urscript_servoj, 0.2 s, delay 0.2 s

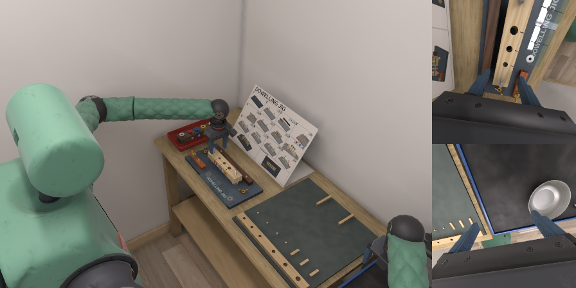R joints 59 49 -60 97 -109 97 -139, 811 -332 200, 0 0 -100, 0 -100 0, 110. L joints 47 61 -55 97 70 -88 -59, 752 484 121, 0 0 -100, -100 -2 0, 58. Torso joints 794. Camera 71 -575 1210, 41 65 -65, 85 -53 1
servoj([1.0314, 0.8623, -1.0553, 1.6898, -1.9072, 1.6890, -2.4245]) # right
rq_move(0) # right
servoj([0.8128, 1.0712, -0.9527, 1.6982, 1.2226, -1.5353, -1.0261]) # left
rq_move(120) # left
set_torso([0.794])

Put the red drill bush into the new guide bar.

servoj([1.0320, 0.8616, -1.0554, 1.6883, -1.9070, 1.6895, -2.4253]) # right
servoj([0.7847, 1.1550, -0.9254, 1.5621, 1.2800, -1.4694, -1.0227]) # left
rq_move(133) # left
